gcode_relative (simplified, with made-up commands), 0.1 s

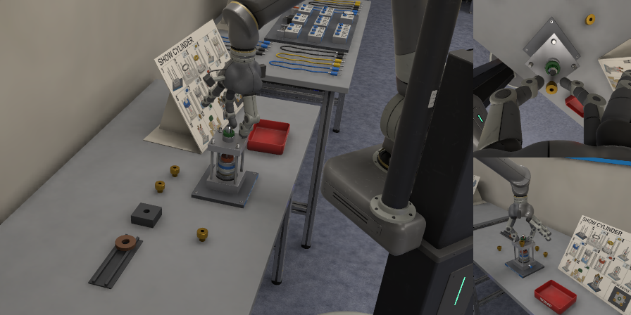R 389 250 181, 0 0 -100, 100 -2 0, 29, tips 0 -27 176, 30 125 157, 0 25 178, -30 125 156. Base. Camera -653 909 824, 72 -46 -51, -51 -86 6

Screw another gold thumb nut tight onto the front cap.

G91 G1 X3.8 Y11.4 Z14.0 A-0.1 B-0.1 C2.5 S33.3
